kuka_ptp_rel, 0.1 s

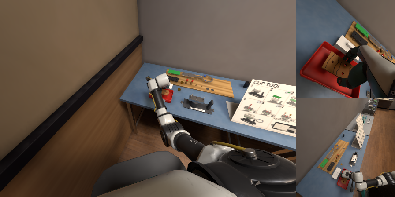R joints 32 -1 73 -22 -74 34, 600 -279 64, -1 0 -100, 83 -56 0, 50, tips 15 13 125, 24 78 125, 6 78 125, -10 43 56, -22 42 51. Torso joints 444. Base. Head -15 50. Camera 67 -23 663, 62 -17 -77, -26 -97 0

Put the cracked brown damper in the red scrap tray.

PTP_REL {A1 -0.20, A2 0.15, A3 -1.24, A4 -0.02, A5 1.35, A6 0.52}
GRIP(35.1)
